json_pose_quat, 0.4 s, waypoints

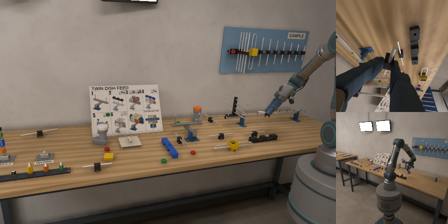R 460 -183 152, 39 33 -86, -62 78 2, 20. Base. Camera -206 1275 631, 69 -64 -33, -66 -75 5
{"arm": {"position": [0.460, -0.183, 0.152], "rotation": [0.246, -0.317, 0.911, 0.095], "gripper": 0.020}, "base": [0.000, 0.000, 0.000]}

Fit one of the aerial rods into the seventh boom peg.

{"arm": {"position": [0.439, -0.332, 0.153], "rotation": [0.254, -0.188, 0.947, 0.063], "gripper": 0.011}}
